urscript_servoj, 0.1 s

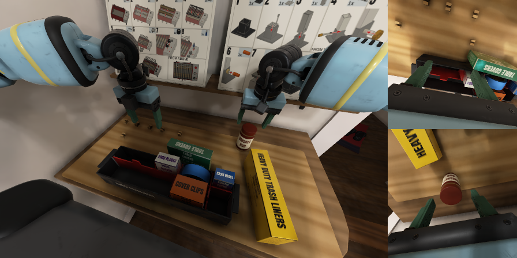R joints 133 16 -101 75 -79 84 -124, 597 -69 168, 11 1 -99, -4 100 1, 76. L joints 145 55 -106 112 -73 91 55, 461 271 197, 0 0 -100, 0 -100 0, 82. Torso joints 391. Base. Camera 199 24 478, 68 22 -70, 30 -95 0
servoj([2.3239, 0.2768, -1.7629, 1.3103, -1.3812, 1.4592, -2.1707]) # right
rq_move(80) # right
servoj([2.5361, 0.9574, -1.8447, 1.9588, -1.2821, 1.5804, 0.9646]) # left
rq_move(65) # left
set_torso([0.391])
set_base([0.000, 0.000, 0.0000])

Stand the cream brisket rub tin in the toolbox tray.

servoj([2.3064, 0.2718, -1.7744, 1.2745, -1.3950, 1.4416, -2.2038]) # right
